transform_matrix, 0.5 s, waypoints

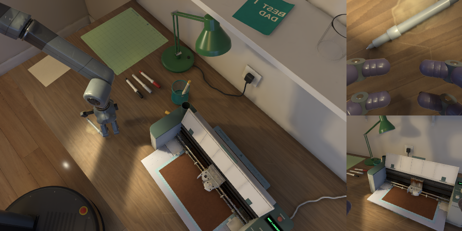R 589 -93 405, 40 89 -23, 92 -40 3, 151, tips 22 -87 176, 22 87 176, -22 87 176, -22 -87 176. L 385 482 30, 0 1 -100, -31 95 1, 32, tips 22 26 156, 22 -26 156, -22 -26 156, -22 26 156. Camera 656 2 1122, 0 44 -90, 100 5 3
right matrix: 0.061 0.915 0.398 0.589 0.220 -0.402 0.889 -0.093 0.974 0.034 -0.226 0.405; gripper: 0.151; thumb: 0.022 -0.087 0.176; index: 0.022 0.087 0.176; middle: -0.022 0.087 0.176; ring: -0.022 -0.087 0.176
left matrix: -0.950 -0.312 -0.002 0.385 -0.312 0.950 0.006 0.482 0.000 0.006 -1.000 0.030; gripper: 0.032; thumb: 0.022 0.026 0.156; index: 0.022 -0.026 0.156; middle: -0.022 -0.026 0.156; ring: -0.022 0.026 0.156

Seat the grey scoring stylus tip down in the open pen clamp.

right matrix: 0.061 0.915 0.399 0.589 0.220 -0.402 0.889 -0.093 0.974 0.034 -0.225 0.405
left matrix: -0.964 0.265 -0.002 0.337 0.265 0.964 0.002 0.483 0.002 0.002 -1.000 0.031; gripper: 0.033
